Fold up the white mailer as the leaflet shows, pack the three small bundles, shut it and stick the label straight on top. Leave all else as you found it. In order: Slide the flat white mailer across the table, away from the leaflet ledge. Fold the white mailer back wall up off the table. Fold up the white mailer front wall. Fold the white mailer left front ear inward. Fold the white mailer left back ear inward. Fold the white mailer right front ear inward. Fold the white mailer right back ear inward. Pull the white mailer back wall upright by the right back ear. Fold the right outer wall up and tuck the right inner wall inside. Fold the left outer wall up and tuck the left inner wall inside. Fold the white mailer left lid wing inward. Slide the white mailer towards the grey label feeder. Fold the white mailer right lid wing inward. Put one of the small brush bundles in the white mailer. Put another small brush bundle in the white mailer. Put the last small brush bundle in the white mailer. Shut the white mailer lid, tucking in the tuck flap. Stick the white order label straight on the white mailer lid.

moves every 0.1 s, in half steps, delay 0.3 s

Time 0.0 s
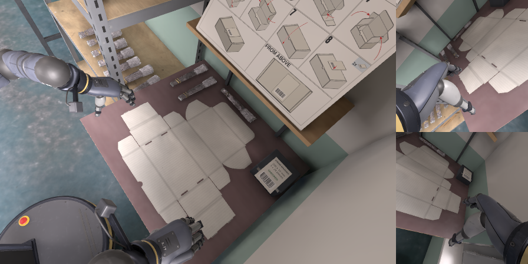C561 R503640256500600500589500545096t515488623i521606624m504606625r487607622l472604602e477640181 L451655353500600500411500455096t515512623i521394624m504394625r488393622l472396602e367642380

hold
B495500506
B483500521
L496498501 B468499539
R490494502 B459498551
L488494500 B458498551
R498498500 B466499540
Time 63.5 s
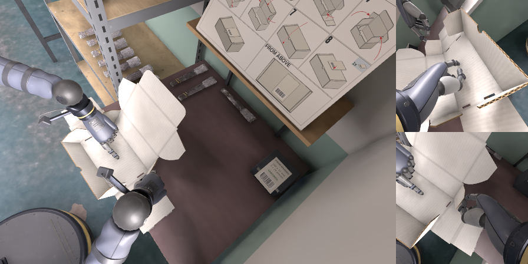C561 R477668289468595497561523576000t533578594i528610621m505540564r490537559l478538554e445654210 L441682336501598520431486571000t533422594i527376615m505460564r490462559l478462555e350615358

R497514545494492485500i502500500 Li503532510
R500510526496494490500 Li503534510
Li502534509
Li501535509
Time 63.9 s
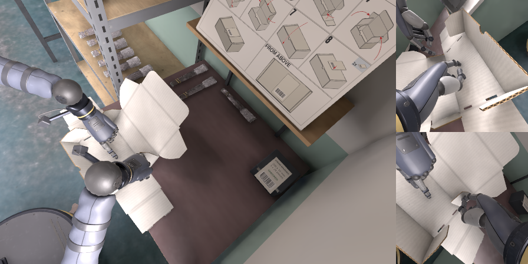C561 R470669301488598486557518580000t533578594i528609622m505540564r490537559l478538554e444652219 L441681336501598520431487571000t533422594i530380616m505460564r490462559l478462555e350615358

Ri500501500 Li500533508
Li500534508
Li499535507
Ri500501499
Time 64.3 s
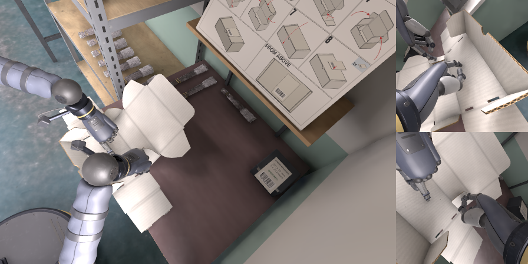C561 R470670304493598484556517581000t533578594i530609622m505540564r490537559l478538554e443651221 L441681336502598519431487571000t533422594i531384619m505460564r490462559l478462555e350615358

R499502504 Li499536507
R497500505 Li498536506
R497500505i500502500
hold
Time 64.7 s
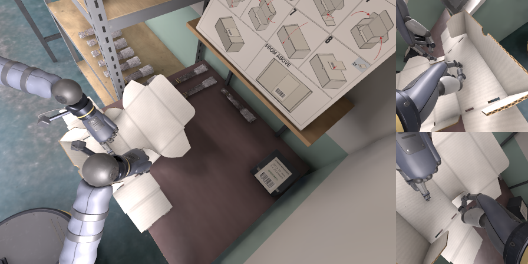C561 R470670304493599484556517581000t533578594i529609622m505540564r490537559l478538554e443651221 L441680335502598519431487571000t533422594i531386620m505460564r490462559l478462555e350615358

Ri500501500 Li497535506
Ri500502499
R503502504 Li497534506
R509494494502504510500i500501499 L482538515518502509500
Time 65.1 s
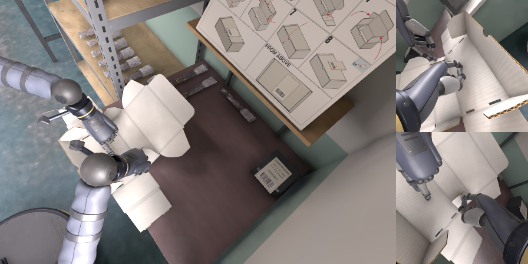C561 R470669304493599484556517581000t533578594i529610622m505540564r490537559l478538554e443651221 L442680335502598519431488571000t533422594i531388620m505460564r490462559l478462555e350615358

R517486481507510519500 L482536513521502505500
R529488467510514525500 L482536513523500503500
R540494455510514527500i500499500 L482534513523500503500i498532505e496488503
R542480457507512521500 L482534515522500501500e495484505
R535458466504508515500i500499501 L484534513522500501500e498490502
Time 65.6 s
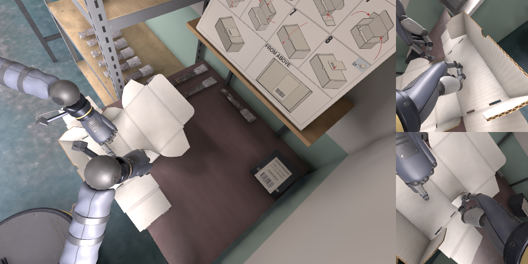C561 R471667301486598487558519580000t533578594i529611621m505540564r490537559l478538554e444651220 L441680335505598522431488571000t533422594i530390621m505460564r490462559l478462555e349614359

R521454480 L484532515521500503500i498528504
R511464494500502502500
R504482501 L486534514514498510500i499526503
L488534516i500525503
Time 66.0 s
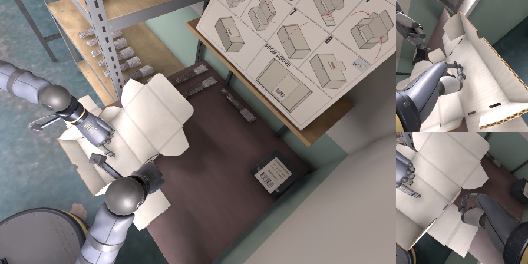C561 R478660292469595496561523576000t533578594i529610621m505540564r490537559l478538554e448648215 L440679334514594530429488570000t533422594i528394623m505460564r490462559l478462555e345612361

Li500524503
Li501523503
R503504506
Li501522503
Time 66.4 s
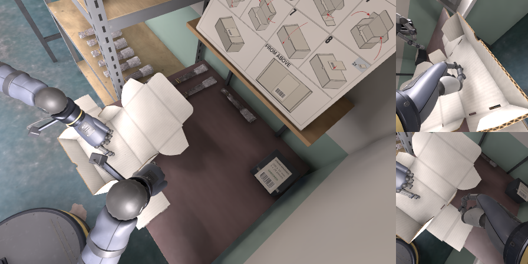C561 R479656291469595496561523575000t533578594i529610622m505540564r490537559l478538554e449647215 L440679334515594532429488569000t533422594i527396623m505460564r490462559l478462555e345611361

Li501521503
R503504506 Li502520503
Li502519503
Li502518503
Li502517503
Li502517503
Rt500500501 Li503516503
Rt500489513i497499501m500501501 Li503515503
Rt496465527i492498502m501501504r500501501l501500501 Li503514503
Rt489429529i491496502m501502507r500501503l501500502 Li503513503
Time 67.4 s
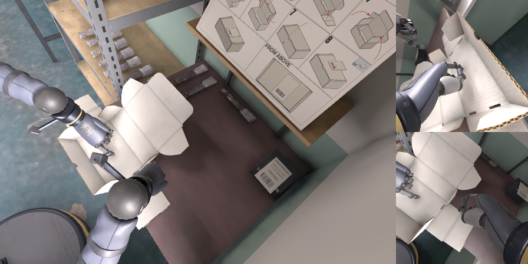C561 R479656291469595496561523575000t533578594i529610622m505540564r490537559l478538554e449647215 L440679334515593532429487569000t533422594i528395623m505460564r490462559l478462555e345611361

Rt487431517i492496501m501501506r500502506l501501504 Li503513503
Rt487446502i494497501m500502505 Li503513503
Rt491472496m500502504l500501503 Li503512503
Ri498500500
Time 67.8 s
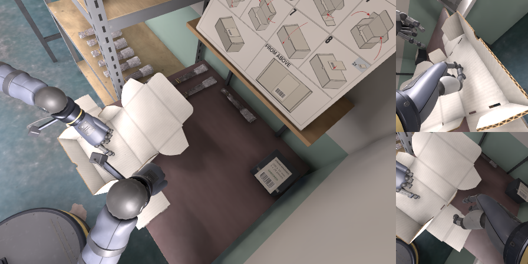C561 R479656291469595496561523575043t524516627i519606624m506542570r490538562l479538557e449647215 L440679335515593532429487569000t533422594i528394623m505460564r490462559l478462555e345611361

Rr500501501
Li503512502
R505504507500492498500t500504501i499496501 Li503511502
R504504515501480494500t500502501i499497501 Li504510502
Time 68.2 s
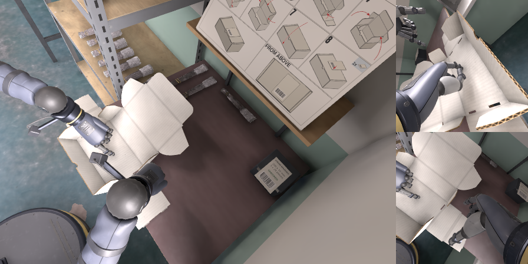C561 R479656291469595496561523575071t515489623i516606624m506544574r490540565l478539559e449647215 L440679335515593532429487569000t533422594i528393623m505460564r490462559l478462555e345611361

R503502522503472491500t500504501i500495501
R504502524504470489500i500498501
R503504522504470489500i500497501
R503506520504470489500t500507502i500492502m500500499r500500499l501500499 Li503510503
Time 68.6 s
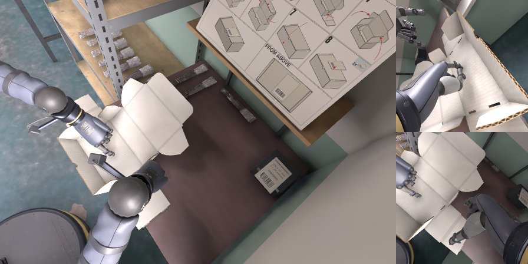C561 R479656293472596494554521581067t515491624i515603625m506544574r490540566l478539560e449647216 L440679335515593532429487569000t533422594i529393622m505460564r490462559l478462555e345611361

R503504520502470489500t500502500i500496500m499500500r500500501l501500500
R503504522502470488500t500502499m500500501r500500501 Li503509503
R503504522504470489500t500499499i500500499m500500501 Li504509503
R503504520504470489500t500502499i500497499 Li504508502
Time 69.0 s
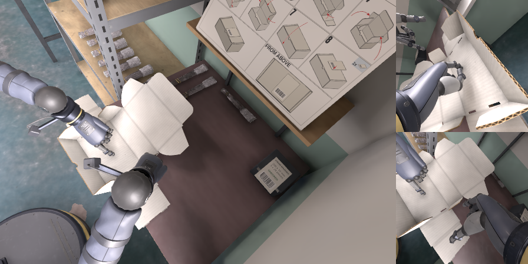C561 R480656297482598492536514592058t515496625i515596627m506544574r490540565l479539559e449645217 L440679335515593532429487569000t533422594i529392622m505460564r490462559l478462555e345611361

R503504520502470489500t500505500i500495500
R503504520504472489500i500496500
R503506520504472489500t500505500i500495500 Li504508502
R503506520502470489500t500505500
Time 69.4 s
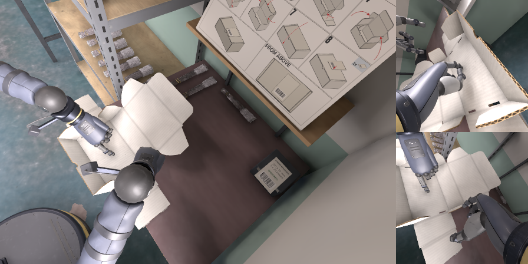C561 R480656300493599491514510598055t515498624i515593625m506544575r490540566l479539560e450643219 L440679335515593532429487569000t533422594i529392622m505460564r490462559l478462555e344611361

R503504520502470489500t500505500i500495500
R505504519504470489500t500505500i500496500
R505508519504470489500t500505500i500494500 Li503508503
R505512519502470489500t500504500i500496500
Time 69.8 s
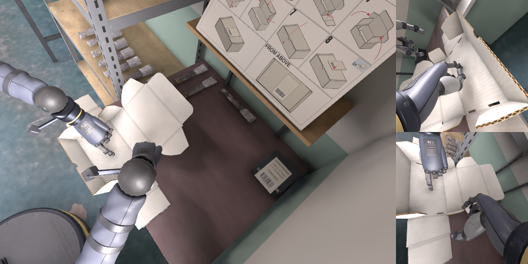C561 R480657305505600494490507599045t515505624i515587625m506544575r490540566l479539560e451640222 L440679335515593533429487569000t533422594i529391621m505460564r490462559l478462555e344611361

R503516518502470489500t500504500i500495500
R503516520504470489500t500504500 Li504507502
R505518519504470489500t500504500i500495500
R505520517502472489500t500504500
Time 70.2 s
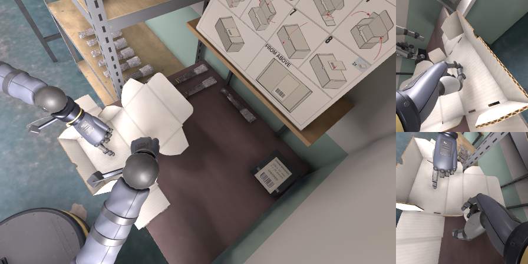C561 R481658308513599498471506595038t515510624i515582625m506544575r490540566l479539560e451639224 L440679335515593533429487569000t533422594i529391622m505460564r490462559l478462555e344611361

R504522514503478491500t500504500i500495500
R503522508t500504500 Li503506502
R505526503500498500500t500504500i500495500
R505526503t500504500i500496500
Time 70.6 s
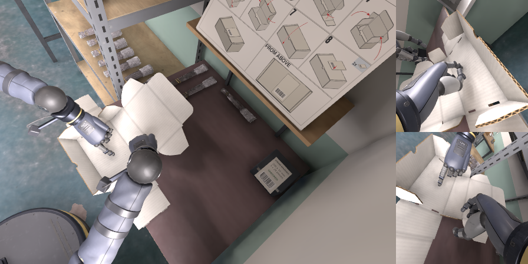C561 R481661312522597505450507586030t515515624i515576625m506544575r490540566l479539560e450638226 L440679336515593532429487569000t533422594i529391622m505460564r490462559l478462555e344611361

R503526504t500504500i500495500
R502526502t500504500i500496500 Li504506502
R504522501t500504500
Rt500504500
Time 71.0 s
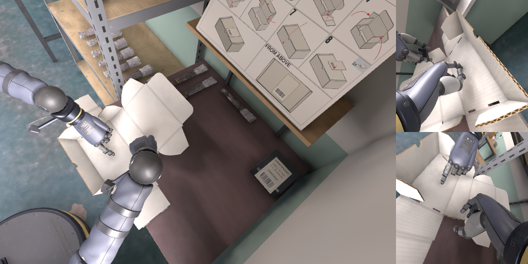C561 R481665312522597506449507586023t515519624i515571625m506544575r490540566l479539560e449639226 L439679336515593533429487569000t533422594i529391622m505460564r490462559l478462555e344611361

Ri500497499m500500499r500500499
Rt501509498i501490498m500500497r500500497l500501498
Rt500505500i500496500m500500499r500500499l499500500
Rm500500501r500500501l500500501
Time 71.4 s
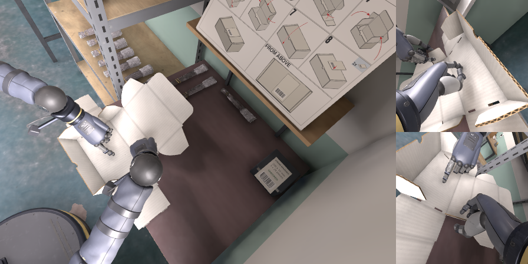C561 R481668312522597506449507586017t515524624i515568625m506544575r490540566l479539560e449641226 L439679336515593533429487569000t533422594i529391622m505460564r490462559l478462555e344611361

Rt499501501i499499501
Rt500503500i500497500
Rt500505500i500496500
Rt500505500i501496500
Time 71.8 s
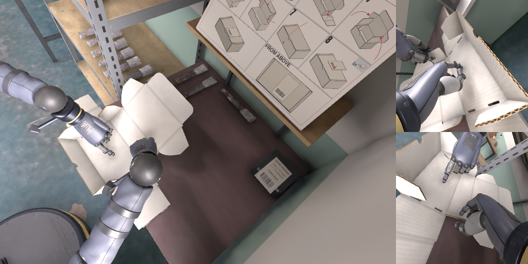C561 R481668312522597506449507586009t515529624i516564625m506543574r490540566l479539560e449641226 L439679336515593533429487569000t533422594i529390622m505460564r490462559l478462555e344611361

Rt499504500i500496500
Rt499504500i500496500 Li504506501
Rt500505500i500496500
Rt500505500i500496500
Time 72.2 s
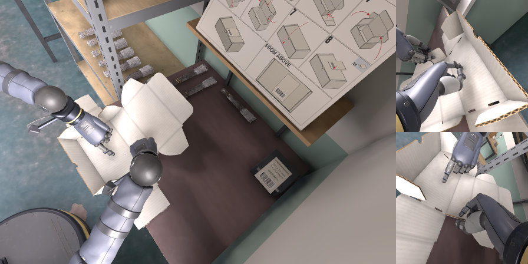C561 R481668312522597506449507586001t515534624i516558625m506543574r490540566l479539560e449641226 L439679336515593533429487569000t533422594i529390622m505460564r490462559l478462555e344611361

Rt500505500i500495500
Rt501504499i501496499 Li503507503
Rt501512495i502488495m500500498r500500497l500500498
Rt503520491i504480490m500500497
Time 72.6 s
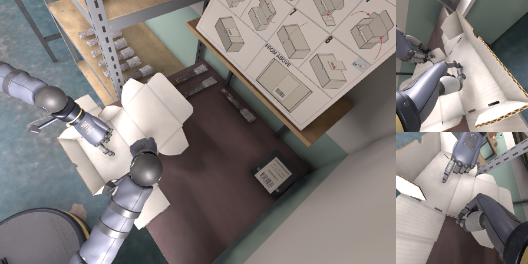C561 R481668312522597506449507586000t515538625i516555626m506543574r490540566l479539560e449641226 L440679336515593533429487569000t533422594i529390621m505460564r490462559l478462555e344611361

Rt503522490i504479489m500500497r500500497l501500497 Li504506502
Ri504479490m500500497r500500497l501501497
Rm500500497r500500497
R504504501m500500497r500500497l500500498
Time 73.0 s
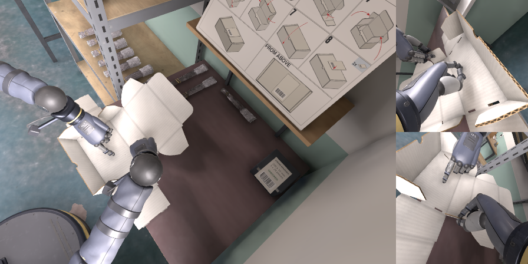C561 R481668312522597506449506586000t515540624i517553625m506544571r490540564l479539558e449641226 L439679336515593532429487569000t533422594i529390621m505460564r490462559l478462555e344611361

Rm500500497r500500497l500500498
hold
Rm500500497r500501497l500501498
hold
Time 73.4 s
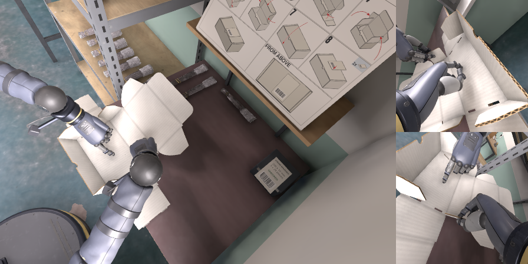C561 R481668312522597506449506586000t515541624i517553625m506544567r490540559l479540554e449641226 L439679336515593532429487569000t533422594i529390621m505460564r490462559l478462555e344611361

R506504501m500500497l500501498
R506504499m500501498r499501499
R506504499
hold
Ri504478490m500501499r500501499l500501499 Li504505502
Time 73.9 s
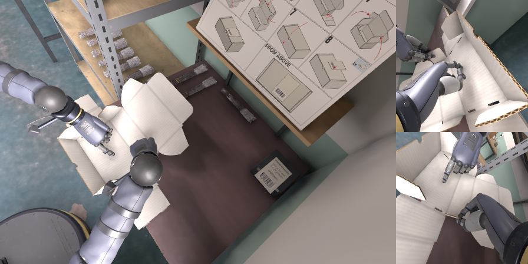C561 R481668312522597506449506586000t515541624i517554625m506544564r490541557l478541552e449641225 L439679336515593532429487569000t533422594i529390621m505460564r490462559l478462555e344611361

hold
R497504496503500493500
R484504488511500482500 L495530505
R471508480516500473500 Li504505501
R464514477517500469500 L494528503i504506501
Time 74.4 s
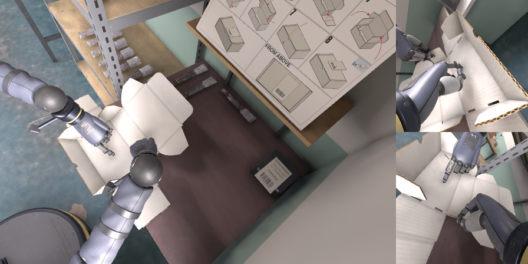C561 R481668312523597506449506586000t515541624i516554625m506546563r490542556l478542551e449641225 L439679336515593532429487569000t533422594i529390622m505460564r490462559l478462555e344611361

R462522480517500469500 L495526505
R465528481518500471500
R469532483516502475500 L496524503i504507502
R477534485513504480500 L500524502507500509500
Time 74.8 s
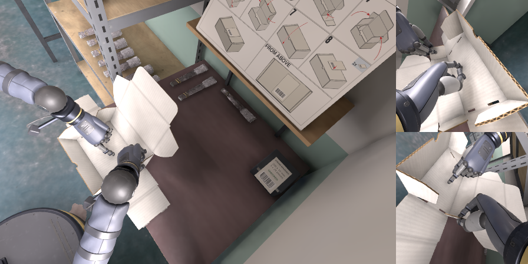C561 R474669308545587520451506587000t515541624i516553625m506546563r490542556l478542551e445654210 L439679336514593533429486569000t533422594i529389621m505460564r490462559l478462555e344611361

R490528487508504487500 L504524499507502509500i503508503
R506520487503504493500 L511524494507504509500i503508503
R518514487 L517524489
R522512486498504502500 L520526489507502509500i503502501
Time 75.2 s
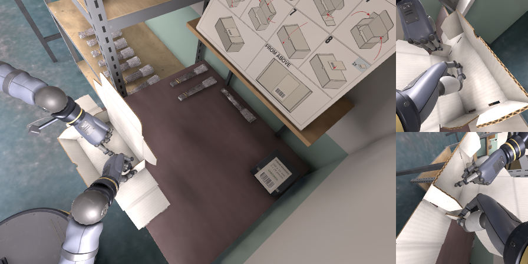C561 R469673304559576528453504588000t514540624i516553625m506546563r490542556l478542551e439662199 L440679335514593533429486569000t533422594i529392621m505460564r490462559l478462555e345611361

R524510484 L523528490507502509500i501500500
R525510482496506501500t506521492r500501500 L523530490507502507500i502497500
R522510486 L517530491507502507500i502494499
L508530497i502491498
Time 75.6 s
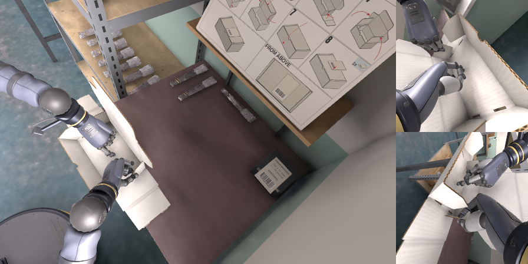C561 R471673302560575528455503589000t513540624i516553625m506546563r490542556l478542551e439662197 L443678333514593533431486571000t533422594i530403625m505460564r490462559l478462555e348611359

R512510496 L502530502i502487497
Li502485497
Li501486497
Li502485496
